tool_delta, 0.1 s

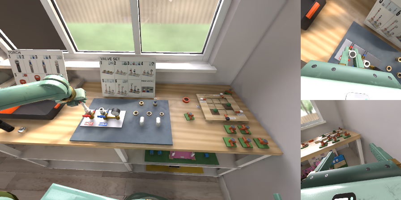R 553 564 -7, 37 7 93, 93 3 -37, 110. L -381 422 404, -16 85 50, 95 0 30, 15. Camera 595, 0 72 70, 100 0 0

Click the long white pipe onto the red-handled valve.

R500500500 L501500499500500500521
